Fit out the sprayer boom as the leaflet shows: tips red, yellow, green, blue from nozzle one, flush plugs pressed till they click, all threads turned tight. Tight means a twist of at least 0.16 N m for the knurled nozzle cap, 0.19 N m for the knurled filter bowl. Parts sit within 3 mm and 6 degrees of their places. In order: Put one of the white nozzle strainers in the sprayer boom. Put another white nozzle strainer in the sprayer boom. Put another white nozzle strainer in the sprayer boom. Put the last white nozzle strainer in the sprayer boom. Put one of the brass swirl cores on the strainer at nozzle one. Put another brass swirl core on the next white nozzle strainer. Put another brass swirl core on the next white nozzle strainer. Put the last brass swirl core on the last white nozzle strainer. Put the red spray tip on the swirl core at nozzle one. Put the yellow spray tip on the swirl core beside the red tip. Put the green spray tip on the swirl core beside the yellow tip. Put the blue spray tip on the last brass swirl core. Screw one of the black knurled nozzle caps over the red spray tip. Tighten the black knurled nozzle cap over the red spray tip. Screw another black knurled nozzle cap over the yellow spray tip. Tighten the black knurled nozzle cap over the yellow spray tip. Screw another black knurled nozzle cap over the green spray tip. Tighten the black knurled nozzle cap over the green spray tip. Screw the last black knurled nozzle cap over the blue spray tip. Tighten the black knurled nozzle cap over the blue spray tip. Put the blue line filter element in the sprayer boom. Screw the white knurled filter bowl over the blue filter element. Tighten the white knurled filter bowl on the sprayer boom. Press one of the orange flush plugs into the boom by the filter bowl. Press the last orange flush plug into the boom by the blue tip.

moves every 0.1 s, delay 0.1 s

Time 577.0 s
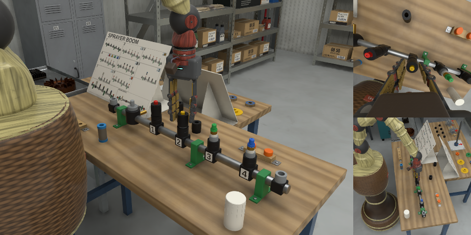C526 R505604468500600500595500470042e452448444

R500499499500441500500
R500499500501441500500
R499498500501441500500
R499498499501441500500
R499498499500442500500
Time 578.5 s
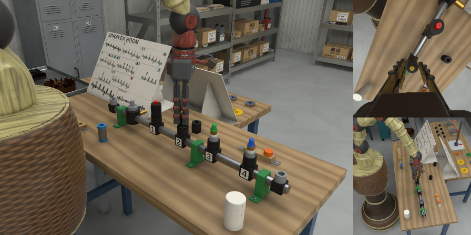C526 R505604469500600500521500598037e452448444

R499499499
hold
hold
R499499499500504500500
R499499499500523500500
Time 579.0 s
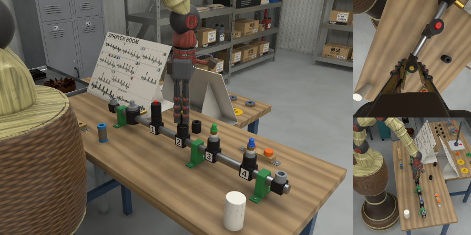C526 R505604469500600500521500598032e452448444

R499499499500544500500
R499499499500555500500
R499499499499558500500
R499499499499559500500
R499499499499559500500
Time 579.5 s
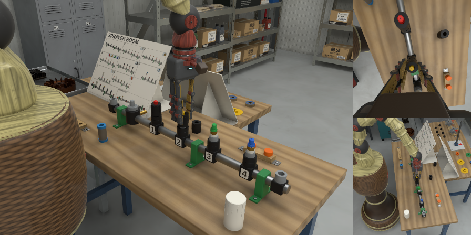C526 R505604469500600500586500552032e452448444

R499499499500559500500
R499499499500559500500
R499499499500559500500
R499499499500559500500
R499499499500559501500
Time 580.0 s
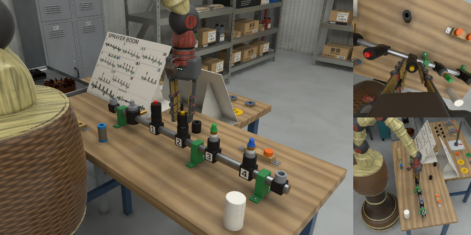C526 R505604468501600500588500452032e452448444

R499499499500559501500
R499499499499559500500
R499499499499559500500
R499499499500559500500
R500499499500559500500
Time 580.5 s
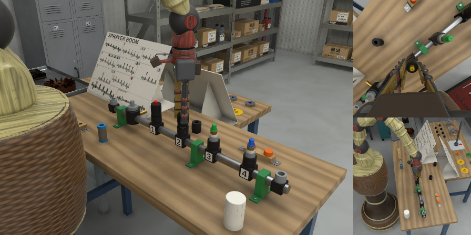C526 R505604469500600500513500401032e452448444

R500499499500559500500
R500499499499559500500
R500499499499559500500
R500499499500559500500
R500499499500559500500
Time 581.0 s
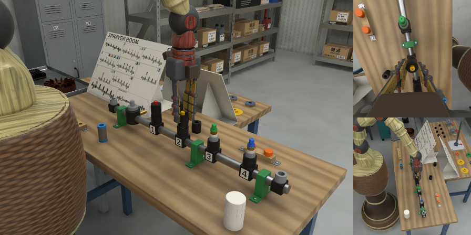C526 R505604469501600500415501447032e452448444

R500499499500559501500
R500499499500559501500
R499499499499559501500
R499499499499558501500
R499498499500554500510
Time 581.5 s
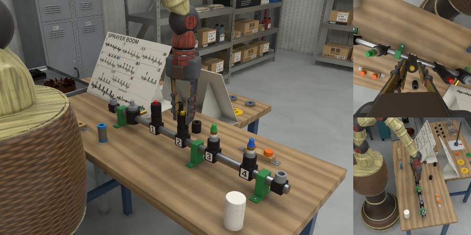C526 R505605469500600500412500547032e453448445

R499498498500535500500
R499498499500515500500
hold
hold
R500499499
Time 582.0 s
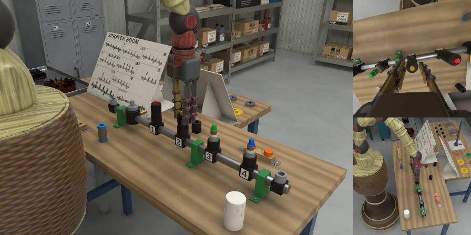C526 R505604469500600500439500579042e452448445

R500499499500496500500
R499499499500477500500
R499498499500456500500
R499498499501444500500
R499498499501441501500
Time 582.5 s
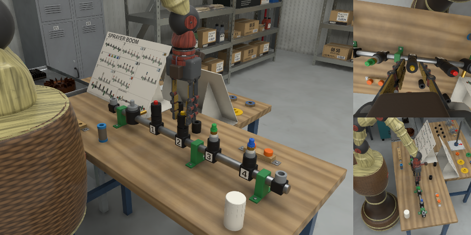C526 R505605469500600500412500548042e453448445

R499499499500441500500
R500499499500441500500
R499499499500441500500
R500498499501441500500
R499498499501441500500
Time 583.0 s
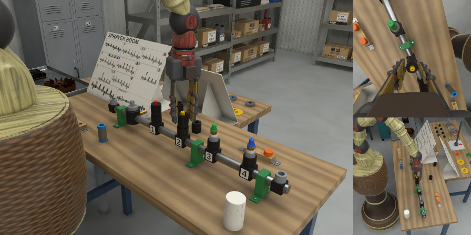C526 R505605468500600500414500448042e453448445

R499498499500442500500
R499499499500441500500
R500499500500441500500
R500499499500441500500
R500498499500441500500
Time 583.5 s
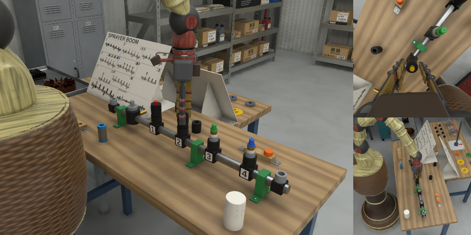C526 R505605468500600500491500400042e453448445

R499498499501441500500
R499498499501442500500
R499499499500442500500
R500499499500441500500
R500499500500441500500
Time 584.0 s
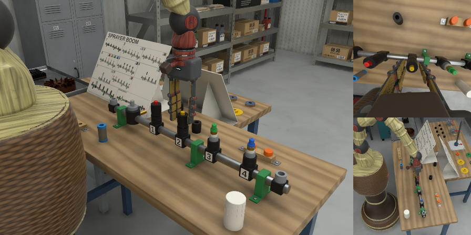C526 R505605468500600500587500451042e453448444

R499498500500441500500
R499498499500441500500
R499498499501441500500
R499499499501441500500
R499499499501441500500
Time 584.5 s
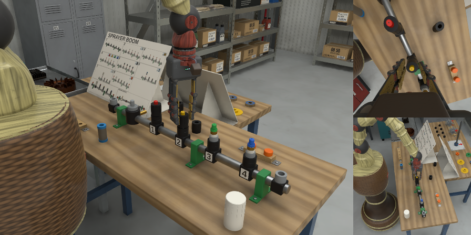C526 R505604468500600500591500541042e453448445

R499499499500442500500
R500498499500446500500
R499498500500465500500
R499498500501486500500
R499499499
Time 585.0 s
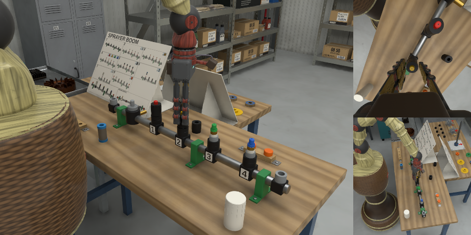C526 R505604469500600500521500598042e453448445

hold
R500499499500500500460
R500498499500500500460
R499498499500500500460
hold
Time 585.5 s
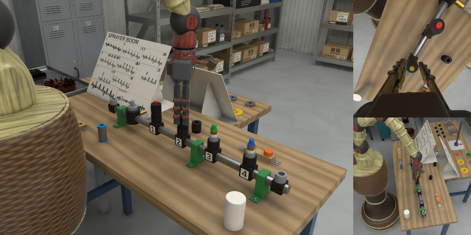C526 R505605468500600500521500598038e453448444

R499499499500500500465
hold
hold
hold
R499499499500501500500
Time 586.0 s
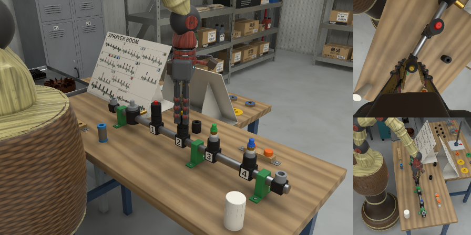C526 R505605469500600501521499598032e453448444

R499499499500504500500
R499499499500511500500
R499499499499529500500
R499499499499547500500
R499499499499556500500
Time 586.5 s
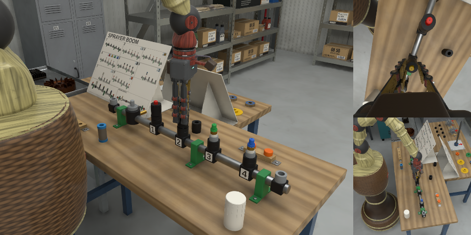C526 R505605469500600500547500588032e453448444

R499499499499558500500
R499499499499559500500
R499499499499559500500
R499499499499559500500
R499499499500559500500
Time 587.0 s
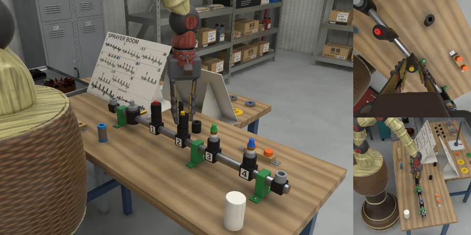C526 R505605469501600500600499505032e453448444

R499499499500559500500
R499499499500559501500
R499499499500559501500
R499499499500559500500
R499499499500559500500
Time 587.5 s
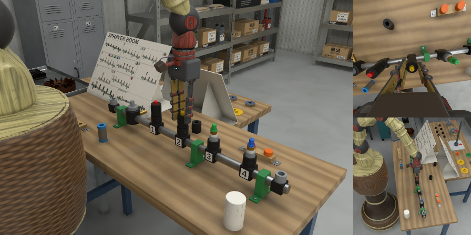C526 R505605468500600500555500416032e453448444

R499499499500559500500
R499499499500559500500
R499499499500559500500
R500498499500559500500
R500498499500559500500
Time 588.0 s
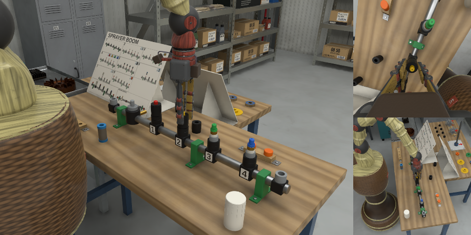C526 R505605468500600500455501411032e453448444

R500498499500559500500
R500498499499559500500
R500498499499559501500
R500498499500559501500
R500498499500559500500
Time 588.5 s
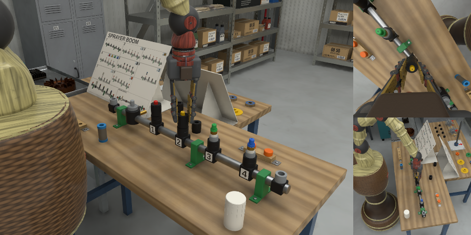C526 R505605469500600500400500494032e453448445

R500498499500557500500
R500498499500548501500
R499498498500537501500
R499499499500526500500
R500499499499518499500
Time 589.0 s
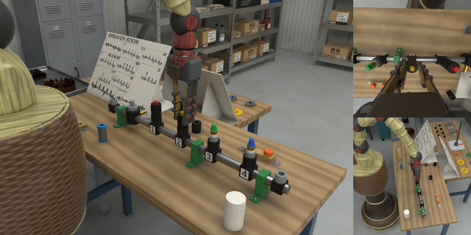C526 R505605469499600501427499568032e453449444

R500499499499511499500
R500499499500507500500
R499499498500504500500
hold
R499499498
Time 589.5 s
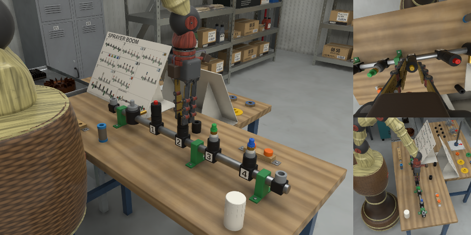C526 R505605469500600500437500578032e453449445

hold
R499499498500502500517
hold
hold
hold
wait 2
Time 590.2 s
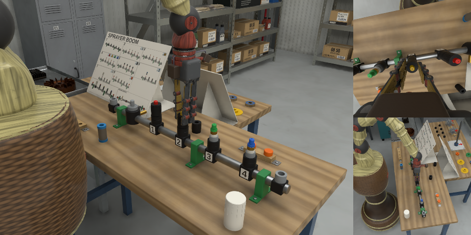C526 R505605469500600500438500578036e453449445

R499498499500500500500
hold
hold
hold
R500492500
R500485500500499500500
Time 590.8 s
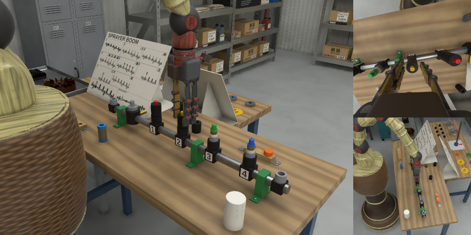C526 R505605468500600500438500579049e453448445

R500477500500496500500
R498475501500491500527
R500477506500480500500
R500482511500470500500
R500488516500462500500
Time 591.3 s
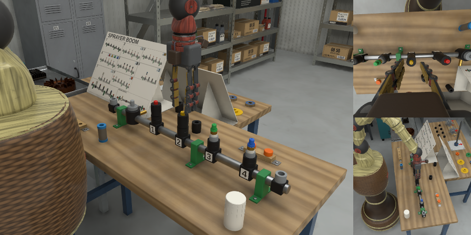C526 R505594470500600500424500565050e447443443

R500491521500457501500
R500494531500453501500
R499497539501451501500
R499500547501449500500
R499501550501447500500
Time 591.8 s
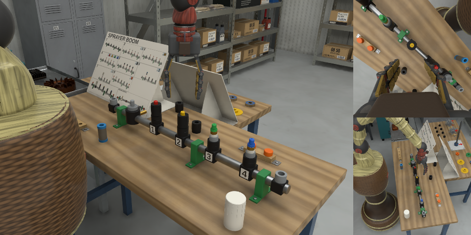C526 R505592486500600500400500490076e446444449

R499502552501446500500
R500503552501446500500
R500504552501446501500
R500504552501446501500
R500504552501447500500
